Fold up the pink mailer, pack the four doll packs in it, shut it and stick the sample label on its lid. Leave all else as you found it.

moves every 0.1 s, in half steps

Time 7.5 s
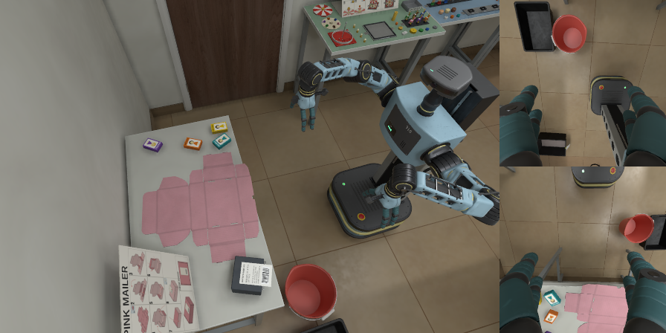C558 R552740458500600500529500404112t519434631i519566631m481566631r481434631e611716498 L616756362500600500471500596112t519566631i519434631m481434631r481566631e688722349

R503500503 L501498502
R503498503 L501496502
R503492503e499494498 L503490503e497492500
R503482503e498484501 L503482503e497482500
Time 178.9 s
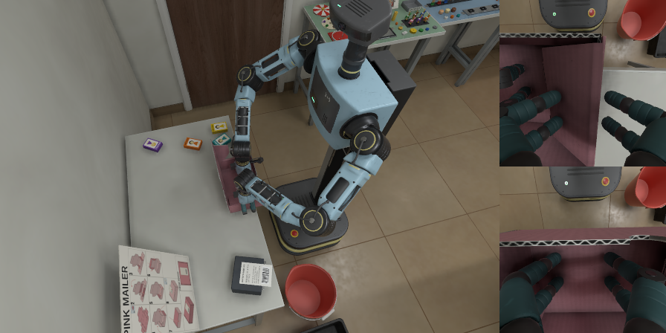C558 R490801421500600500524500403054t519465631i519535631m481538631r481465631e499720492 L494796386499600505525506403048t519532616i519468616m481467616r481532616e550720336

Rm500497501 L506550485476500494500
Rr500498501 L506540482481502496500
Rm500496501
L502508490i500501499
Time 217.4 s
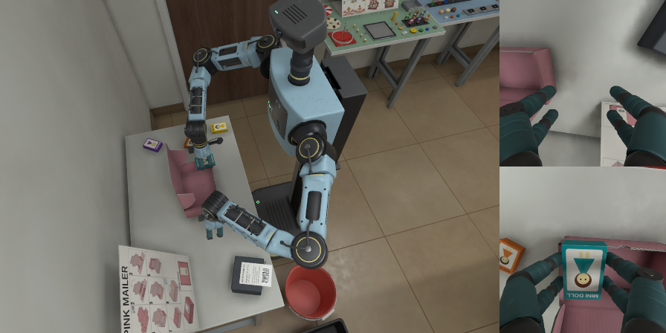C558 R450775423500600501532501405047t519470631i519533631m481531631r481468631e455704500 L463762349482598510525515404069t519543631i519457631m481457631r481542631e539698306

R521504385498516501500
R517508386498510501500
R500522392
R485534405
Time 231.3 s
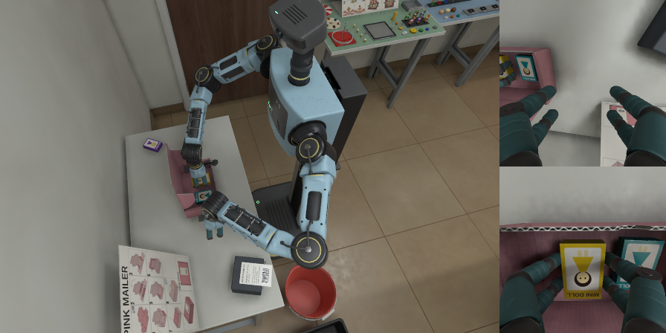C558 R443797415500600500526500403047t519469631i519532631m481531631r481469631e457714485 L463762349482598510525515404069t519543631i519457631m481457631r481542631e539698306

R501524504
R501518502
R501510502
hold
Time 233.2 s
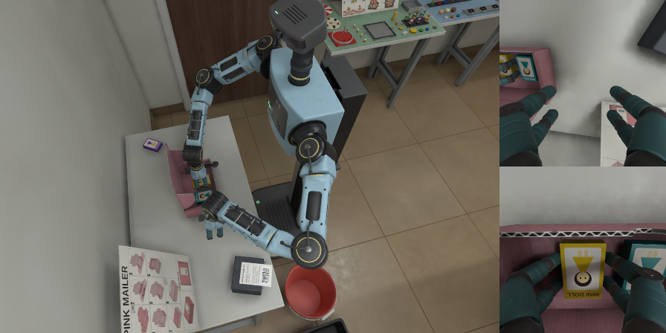C558 R443800415500600500526500403052t519467631i519534631m481534631r481466631e458715484 L463762349482598510525515404069t519543631i519457631m481457631r481542631e539698306

Rt500494500i500506500m500506500r500494500
Ri500504500m500504500r500496500
Rt500498500i500502500
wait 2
R501484502
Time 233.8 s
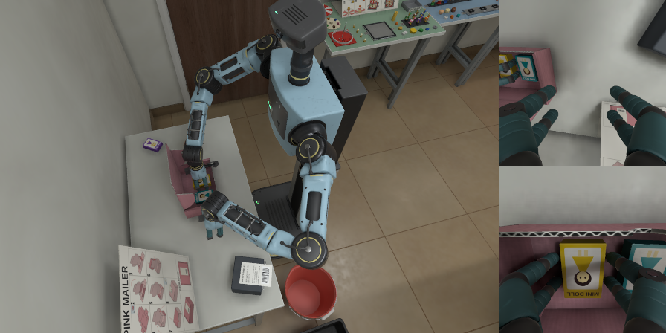C558 R443800415500600500526500403061t519462631i519538631m481538631r481462631e458715484 L463762349482598510525515404069t519543631i519457631m481457631r481542631e539698306

R503466503t500495500i500505500m500505500r500495500
R505434503500504500500
R514412507500508500500t500496500i500504500
R530404517500514500500
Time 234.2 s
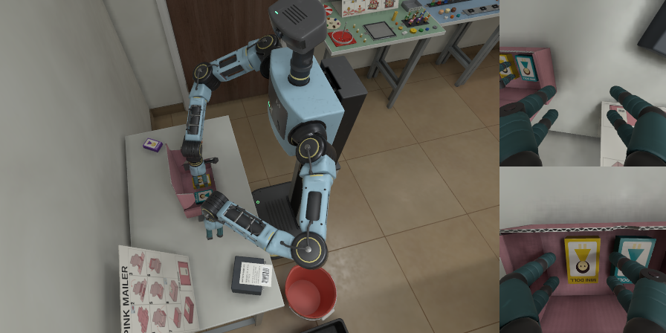C558 R444790415500600500523500403069t519457631i519542631m481542631r481458631e456711487 L463762349482598510525515404069t519543631i519457631m481457631r481542631e539698306

R547412531502518499500
R551434557502520499500e495470565
R546456582502520499500
R537478602500520497500
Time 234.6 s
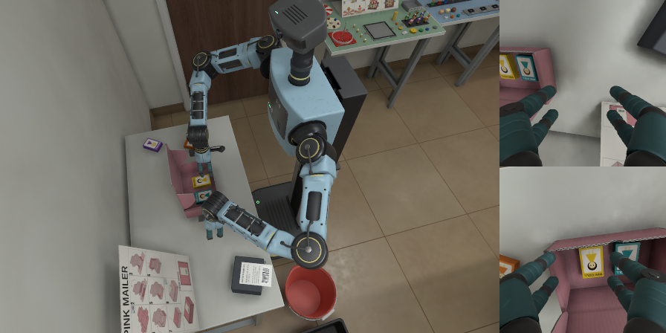C558 R452777424499600500512500401070t519457631i519543631m481543631r481457631e455705499 L463762349482598511525515404069t519543631i519457631m481457631r481542631e539698306

R526490611500520497500
R512498613502520499500
R495500612502522499500
R470500604502522499500
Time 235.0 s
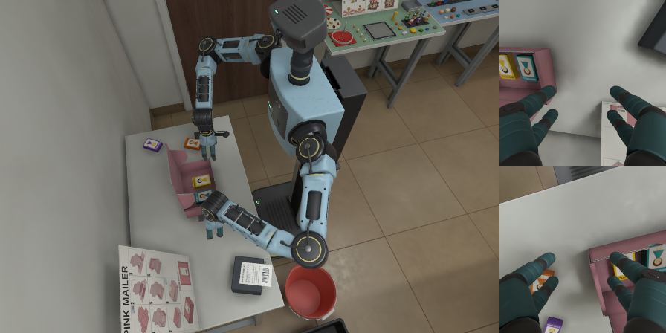C558 R454776443500600499499499400070t519457631i519543631m481543631r481457631e461703518 L463762349482598510525515404069t519543631i519457631m481457631r481542631e539698306

R445500593502520499500
R425500579502520499500
R415500570500520500500
R408504565501520502500e507482518
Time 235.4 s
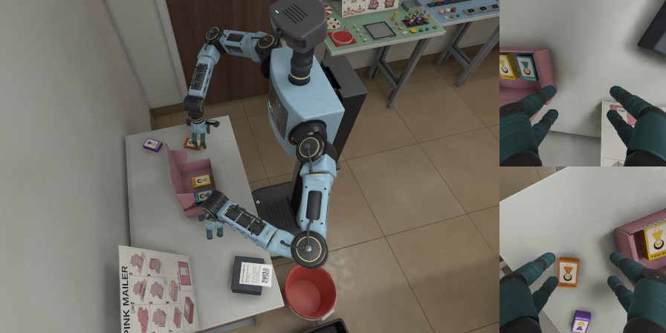C558 R442776459501600499486499401070t519457631i519543631m481543631r481457631e466699528 L463762349482598510525515404069t519543631i519457631m481457631r481542631e539698306

R413514561501520502500
R431540548501514502500
R455562533501508502500
R480554517
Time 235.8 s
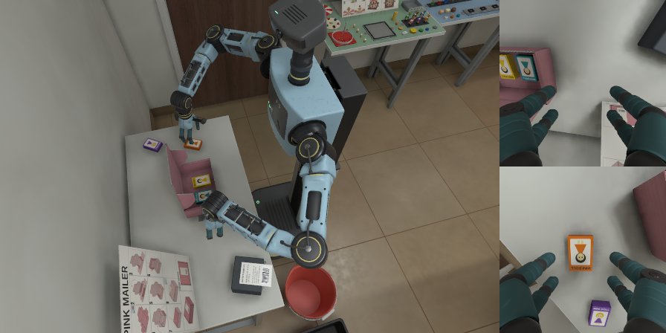C558 R429781467501600500477500403070t519457631i519543631m481543631r481457631e466699528 L463762349482598510525515404069t519543631i519457631m481457631r481542631e539698306

R495528507
hold
hold
R503500500
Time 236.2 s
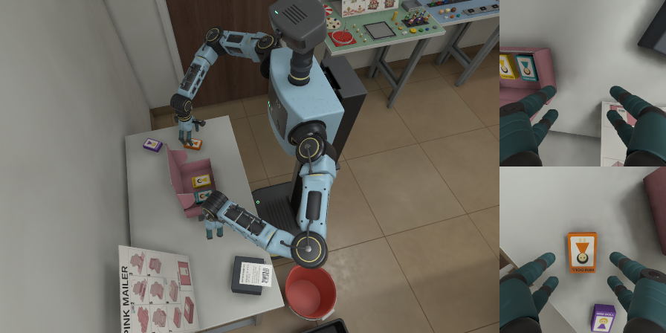C558 R428786469500600500477500403070t519457631i519543631m481543631r481457631e466701528 L463762349482598510525515404069t519543631i519457631m481457631r481542631e539698306

R501504502
R501520502
R504538502
R504554502
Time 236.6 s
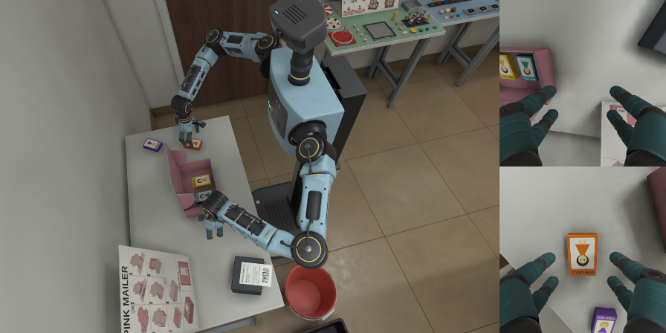C558 R428789469500600500477500403070t519457631i519543631m481543631r481457631e466702527 L463762349482598510525515404069t519543631i519457631m481457631r481542631e539698306

R501560502
R503556500
R503544500
R503526500
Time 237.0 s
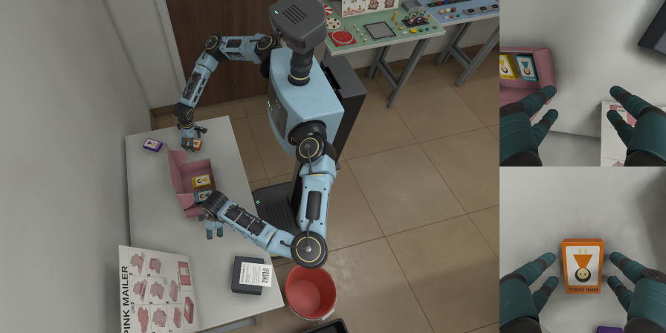C558 R428799469500600500477500403070t519457631i519543631m481543631r481457631e466707524 L463762349482598510525515404069t519543631i519457631m481457631r481542631e539698306

hold
R501502502
Rt500505500i500495500m500495500r500505500
hold
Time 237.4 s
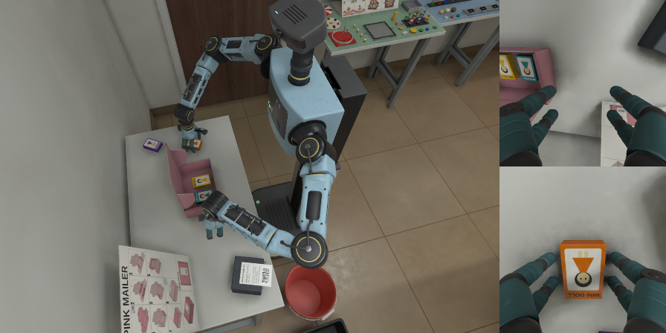C558 R428801469500600500477500403066t519459631i519541631m481541631r481459631e466707523 L463762349482598510525515404069t519543631i519457631m481457631r481542631e539698306

Rt500505500m500495500r500505500
Rt500505500i500495500m500495500r500505500
Rt500505500i500495500m500495500r500505500
Rt500505500i500495500m500495500r500505500
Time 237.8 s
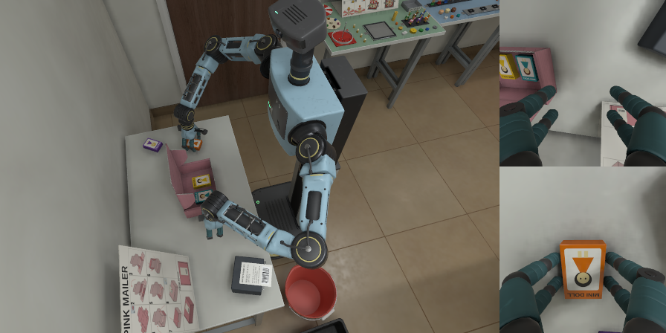C558 R428801469500600500477500403054t519465631i519535631m481535631r481465631e466707523 L463762349482598510525515404069t519543631i519457631m481457631r481542631e539698306

Rt500505500i500495500m500495500r500505500
Rt500505500i500495500m500495500r500505500
Rt500500501i500499500m500495500r500505500
Rt500502500i500496500m500496500r500504500
Rt500506499i500491499m500491499r500508499
Rt500509498i500487498m500488498r500512498
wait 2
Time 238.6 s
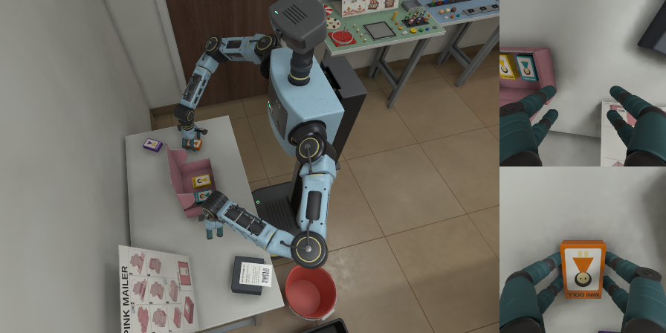C558 R428801469500600500477500403047t519469631i519532631m481532631r481469631e466707523 L463762349482598510525515404069t519543631i519457631m481457631r481542631e539698306

hold
hold
R502500499
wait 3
R504458499
R508418494500496500500e500462521
R523400478500490500500
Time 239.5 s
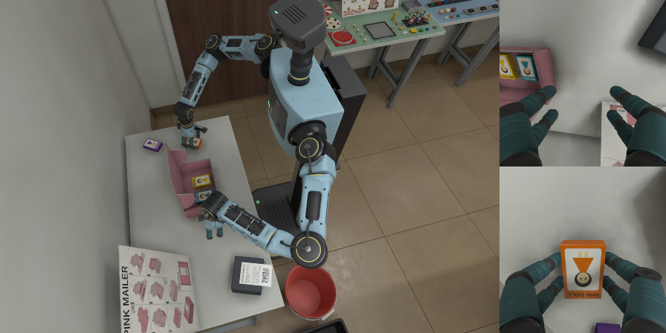C558 R428797468500600500477500403047t519469631i519532631m481532631r481469631e466705525 L463762349482598510525515404069t519543631i519457631m481457631r481542631e539698306

R540408458500482500500
R556426439499478498500
R563440426499476498500
R565452416502474499500
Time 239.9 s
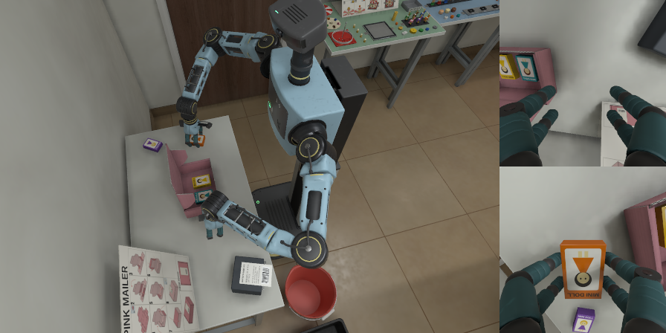C558 R436780458500600499489499401047t519469631i519532631m481532631r481469631e465700526 L463762349482598510525515404069t519543631i519457631m481457631r481542631e539698306

R563460410502474499500
R555472401500474500500e463504432
R546482396499476498500
R536490391499476498500
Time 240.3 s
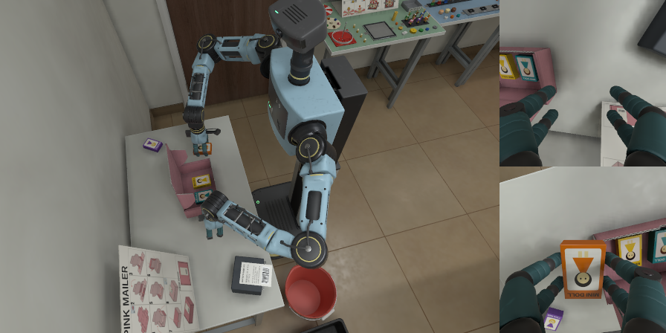C558 R446775441500600500506500400047t519469631i519532631m481532631r481469631e458701514 L463762349482598510525515404069t519543631i519457631m481457631r481542631e539698306

R529496389499476498500
R525500387500476500500
R524502388498476501500
R521504388498482501500
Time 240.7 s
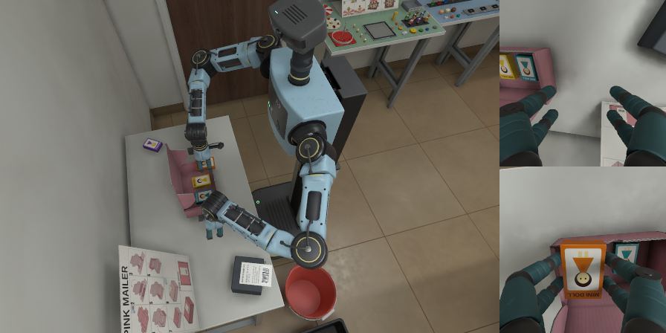C558 R451775420500600501521501402047t519469631i519532631m481532631r481469631e454705495 L463762349482598510525515404069t519543631i519457631m481457631r481542631e539698306

R515508388e504510390
R499522393497496500500e512510390
R484532406
R484528440
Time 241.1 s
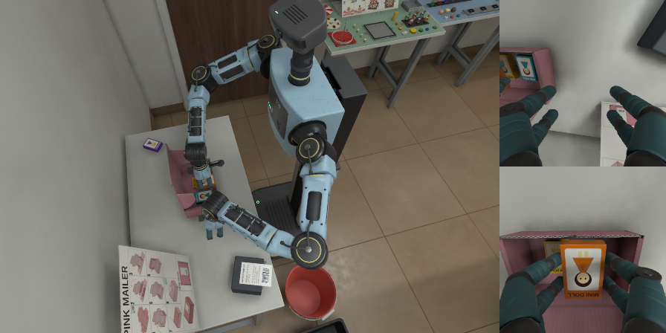C558 R451778400501600501525501403047t519469631i519532631m481532631r481469631e456707474 L463762349482598510525515404069t519543631i519457631m481457631r481542631e539698306

R491514474
hold
hold
hold
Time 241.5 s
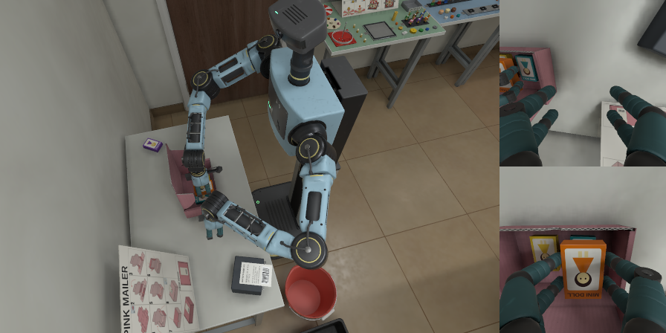C558 R450780396501600500525500403047t519469631i519532631m481532631r481469631e457707471 L463762349482598510525515404069t519543631i519457631m481457631r481542631e539698306

hold
hold
R500500503
R500500506
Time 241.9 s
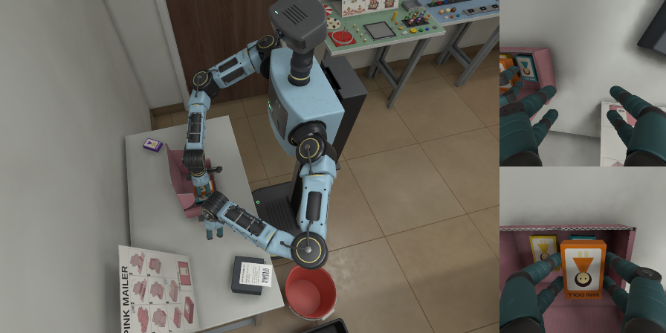C558 R450780396500600500525500403047t519469631i519532631m481532631r481469631e457708471 L463763349482598510525515404069t519543631i519457631m481457631r481542631e539698306

hold
hold
hold
hold
R494508500
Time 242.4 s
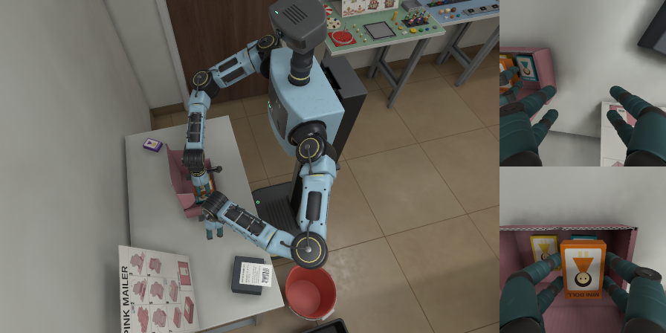C558 R449780397500600500525500403047t519469631i519532631m481532631r481469631e457708471 L463762349482598510525515404069t519543631i519457631m481457631r481542631e539698306

R489520499
R490544501
R496562501
R500558503
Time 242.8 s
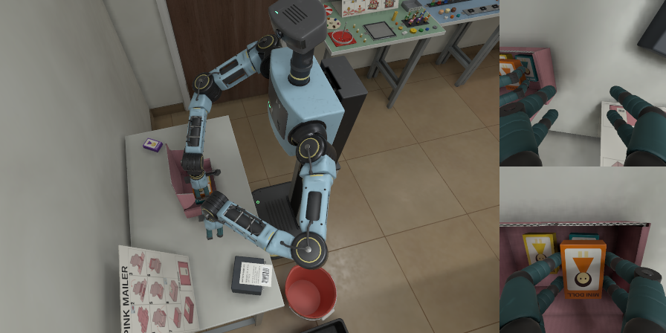C558 R447787396501600500525500403047t519469631i519532631m481532631r481469631e459711469 L463762349482598510525515404069t519543631i519457631m481457631r481542631e539698306

R503540503
R503528503
R503522503
R501514502
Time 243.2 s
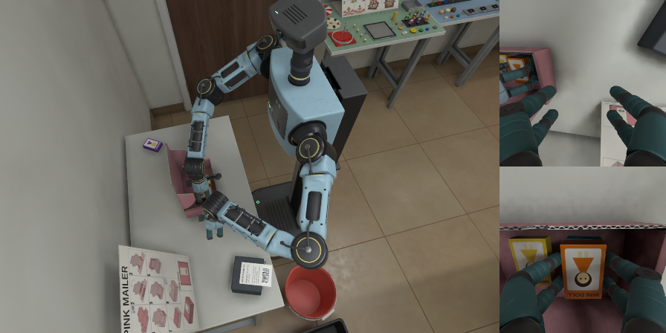C558 R448794396501600500525500403047t519469631i519532631m481532631r481469631e461714468 L463762349482598510525515404069t519543631i519457631m481457631r481542631e539698306

hold
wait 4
R503498503
hold
R503498503
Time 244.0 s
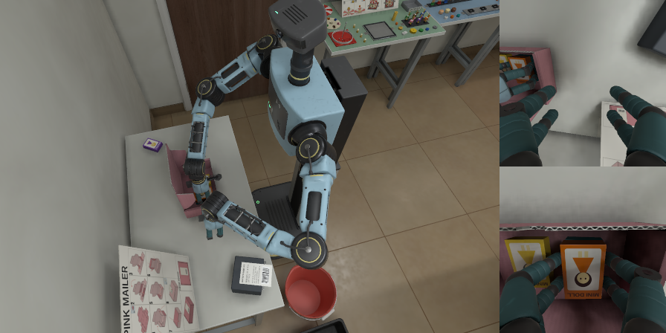C558 R448795396500600500525500403047t519469631i519532631m481532631r481469631e461714468 L463762349482598510525515404069t519543631i519457631m481457631r481542631e539698306

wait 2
Rt500503500i500494499m500494499r500506499
Rt500499500i500499500m500499500r500499500
Rt500498500i500502500m500502500r500498500
Rt500496500i500504500m500504500r500496500
Rt500494500i500506500m500507500r500494500
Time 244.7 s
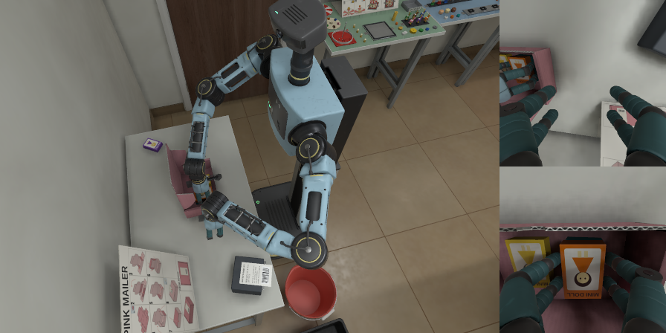C558 R448795396500600500525500403052t519466631i519534631m481534631r481466631e461714468 L463762349482598510525515404069t519543631i519457631m481457631r481542631e539698306

hold
Rt500497500i500503500m500503500r500497500
hold
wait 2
R501484502
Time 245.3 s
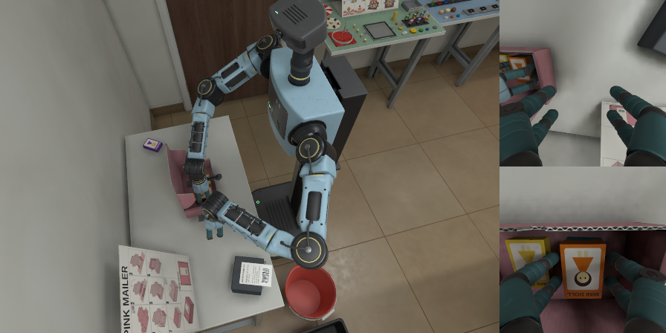C558 R448795396500600500525500403060t519462631i519538631m481539631r481462631e461714468 L463762349482598510525515404069t519543631i519457631m481457631r481542631e539698306

R504466502t500495500i500505500m500504500r500495500
R516438507501500502500
R529420515501502504500e475464529
R538418536501506507500e472462547
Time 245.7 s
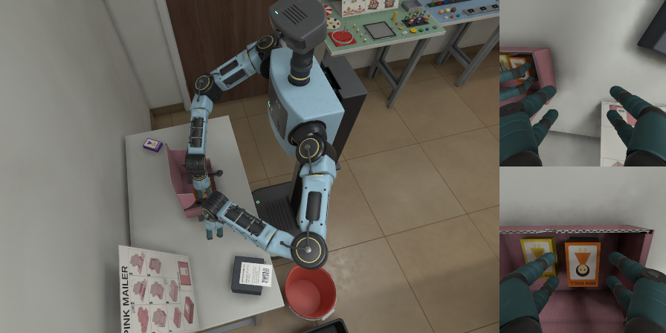C558 R450785397499600500525500403069t519457631i519542631m481542631r481458631e458710471 L463763349482598510525515404069t519543631i519457631m481457631r481542631e539698306

R537432563501512510500e473468564
R522454588501514510500
R504474604502516512500
R492488611502516512500
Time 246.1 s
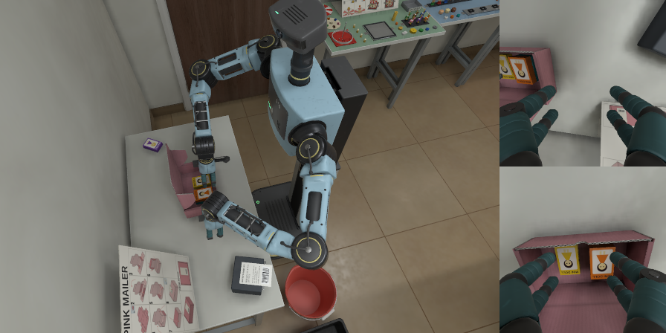C558 R454776410492600500517501402070t519457631i519543631m481542631r481457631e454705485 L463762349482598510525515404069t519543631i519457631m481457631r481542631e539698306

R486494614502516512500
R483496614502514512500
R483496614502514512500e514480601
R483498614503516513500e520476598
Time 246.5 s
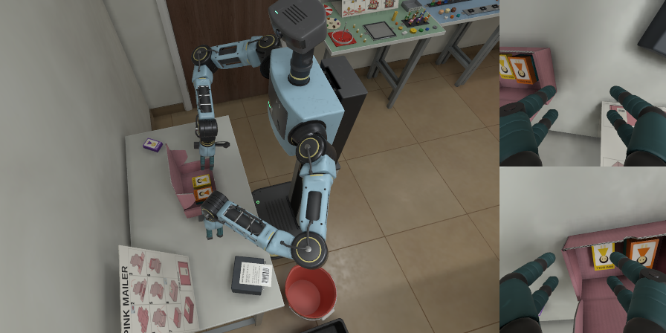C558 R451775430484599501508503400070t519457631i519543631m481542631r481457631e455703504 L463762349482598510525515404069t519543631i519457631m481457631r481542631e539698306

R483498614502516514500
R481496613503516513500
R475496610502514512500
R458496599502514512500
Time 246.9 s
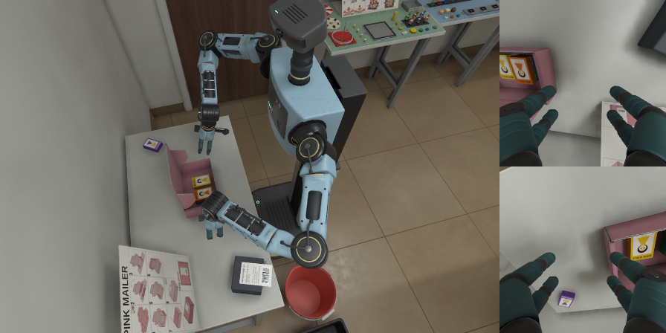C558 R447774451477597504498503400070t519457631i519543631m481542631r481457631e462699522 L463762349482598510525515404069t519543631i519457631m481457631r481542631e539698306

R439498583502516514500
R417498557502516514500
R402498536502516514500
R393500519502514514500e486494483
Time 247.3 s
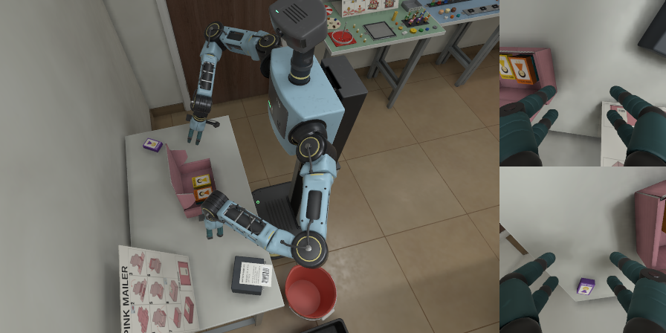C558 R433774463469595507488503401070t519457631i519543631m481542631r481457631e466696529 L463762350482598510525515404069t519543631i519457631m481457631r481542631e539698306

R391498511502514514500e479494476
R390498506502514514500
R390498506502514514500
R390498506500514516500
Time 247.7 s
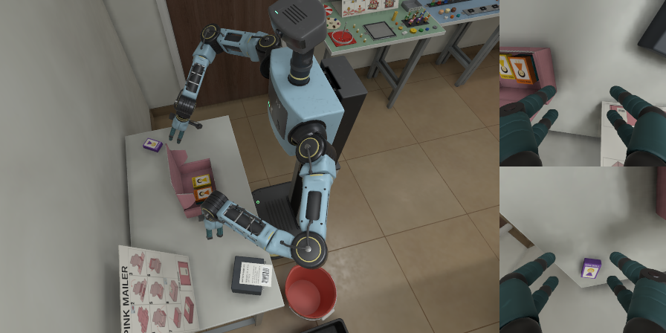C558 R413774465463592511479503402070t519457631i519543631m481542631r481457631e462696524 L463762349482598510525515404069t519543631i519457631m481457631r481542631e539698306

R390498506500514516500
R390498506499514514500
R390498506499514514500
R390502506500512513500e474506438
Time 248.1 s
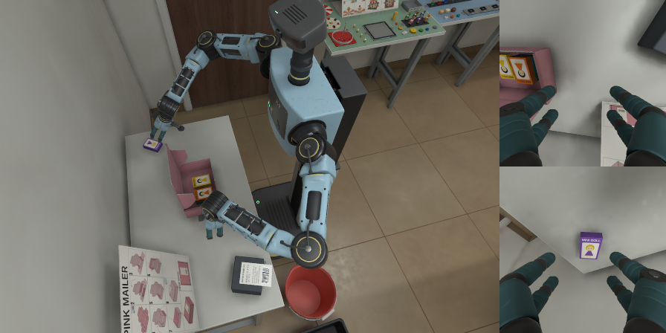C558 R392774467457589515470501405070t519457631i519543631m481542631r481457631e458698516 L463762349482598510525515404069t519543631i519457631m481457631r481542631e539698306

R396512507501510510500
R419538503499506508500
R447562503500502506500
R474554501
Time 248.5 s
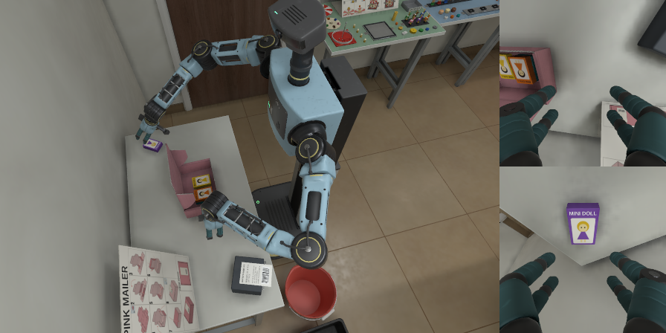C558 R376780468454587517465500406070t519457631i519543631m481542631r481457631e455702505 L463762349482598510525515404069t519543631i519457631m481457631r481542631e539698306

hold
hold
hold
hold
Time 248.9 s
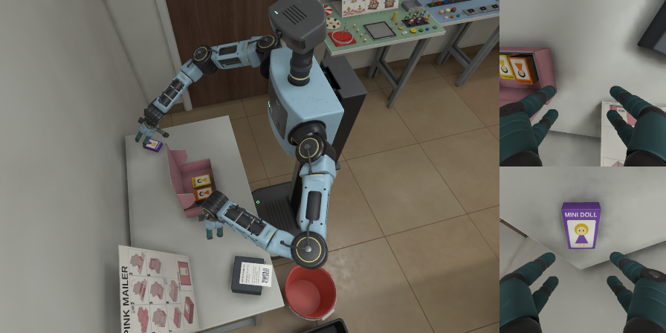C558 R375784468453587517466500406070t519457631i519543631m481542631r481457631e455704502 L463762349482598510525515404069t519543631i519457631m481457631r481542631e539698306

hold
hold
R502500499
hold
hold
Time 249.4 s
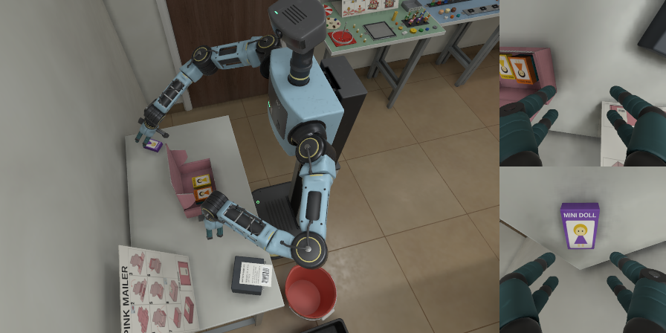C558 R375784468453587517466500406070t519457631i519543631m481542631r481457631e455704502 L463762349482598510525515404069t519543631i519457631m481457631r481542631e539698306

hold
R506518500
R508538504500502500500
R508556504
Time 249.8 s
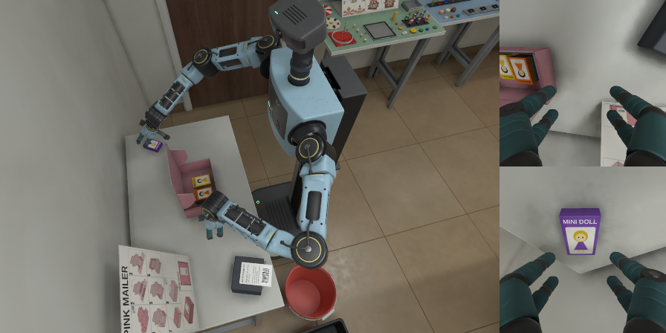C558 R375789468453587517465500406070t519457631i519543631m481542631r481457631e455706501 L463762349482598510525515404069t519543631i519457631m481457631r481542631e539698306

R505560503
R504556502
R503544500
R503526500
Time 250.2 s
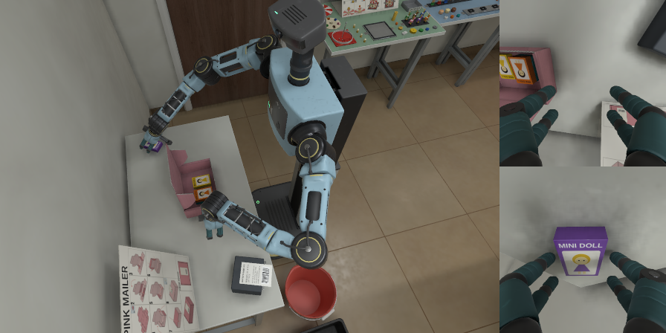C558 R375798468453587518465500406070t519457631i519543631m481542631r481457631e457711495 L463762349482598510525515404069t519543631i519457631m481457631r481542631e539698306

hold
hold
Rt500505500i500496500m500495500r500504500
hold
